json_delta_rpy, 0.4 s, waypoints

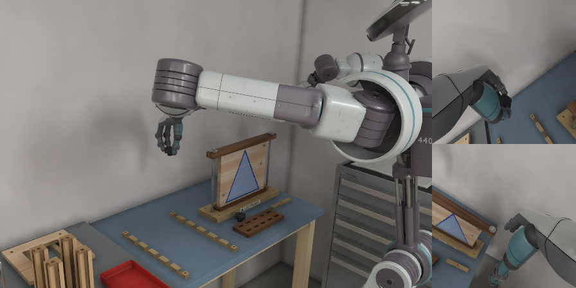R 570 -305 377, 0 1 -100, 100 -1 0, 119, tips 21 -14 152, 30 126 155, 6 130 155. L 768 216 305, 1 0 -100, -99 14 -1, 33, tips 21 -32 153, 30 -85 154, 6 -86 154. Base. Camera -468 1262 894, 65 -68 -33, -72 -70 3

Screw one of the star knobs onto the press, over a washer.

{"right": {"position": {"x": 0.0, "y": 0.1, "z": 0.2}, "thumb": {"thumb_x": 0.1, "thumb_y": 0.2, "thumb_z": 0.6}, "index": {"index_x": 0.5, "index_y": 3.9, "index_z": -0.9}, "middle": {"middle_x": -0.1, "middle_y": 0.2, "middle_z": 0.0}}, "left": {"position": {"x": -50.8, "y": -65.2, "z": 40.4}, "rotation": {"roll": 0.1, "pitch": 0.4, "yaw": 10.2}, "grip": 0.16, "thumb": {"thumb_x": 2.9, "thumb_y": -23.5, "thumb_z": -6.6}, "index": {"index_x": -0.7, "index_y": 15.9, "index_z": -4.5}, "middle": {"middle_x": -0.5, "middle_y": 7.7, "middle_z": -2.8}}}
